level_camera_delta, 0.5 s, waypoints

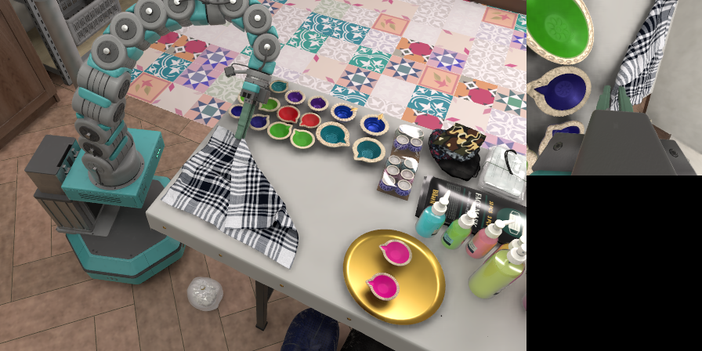R -58 827 747, -30 70 -65, -32 -72 -62, 14. Camera 856, 0 80 59, 100 0 0

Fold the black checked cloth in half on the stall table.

R517464467515486496512
